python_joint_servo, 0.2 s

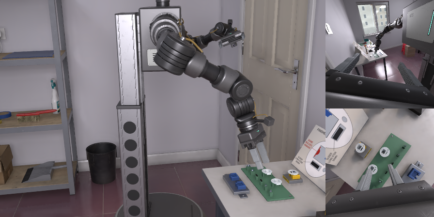R joints 30 85 -59 109 -45 -32 -47, 400 -595 65, 35 -22 -91, -52 -86 0, 46. L joints 30 56 -13 121 -54 46 -137, 395 202 379, -13 -99 -7, -92 15 -36, 110. Torso joints 775. Base. Camera 135 -1702 588, -6 96 -29, 100 5 -3
right.servo_j([0.515, 1.485, -1.038, 1.897, -0.782, -0.550, -0.816])
right.gripper.move(0.046)
left.servo_j([0.519, 0.982, -0.230, 2.114, -0.945, 0.800, -2.387])
left.gripper.move(0.110)
torso.move(0.775)
base.move(0.000, 0.000, 0.000)

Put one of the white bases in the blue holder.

right.servo_j([0.601, 1.451, -1.094, 1.896, -0.806, -0.565, -0.828])
left.servo_j([0.519, 0.982, -0.230, 2.115, -0.945, 0.799, -2.386])
